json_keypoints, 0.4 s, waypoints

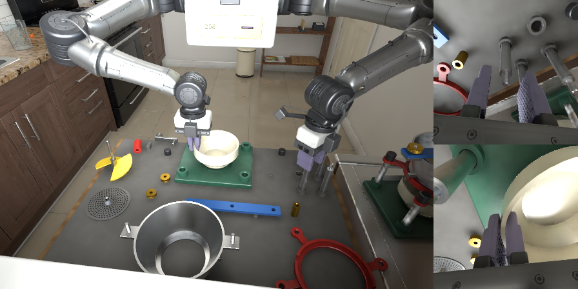R 408 -70 88, 0 0 -100, 0 100 0, 6. L 487 237 125, 0 0 -100, -71 71 0, 34. Base. Camera 1001 64 549, -79 -9 -61, -12 99 0
{"right": {"points": [407.4, -70.6, 207.8, 407.7, -83.4, 87.8, 407.8, -57.4, 87.8]}, "left": {"points": [486.8, 237.4, 245.4, 467.8, 256.2, 125.4, 505.8, 218.1, 125.5]}, "base": [0.0, 0.0, 0.000]}

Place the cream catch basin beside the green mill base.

{"right": {"points": [407.4, -70.8, 197.9, 407.9, -79.9, 77.8, 407.9, -59.8, 78.0]}, "left": {"points": [486.1, 237.2, 207.6, 467.3, 256.1, 87.6, 505.2, 218.0, 87.7]}, "base": [-0.1, 0.0, 0.000]}
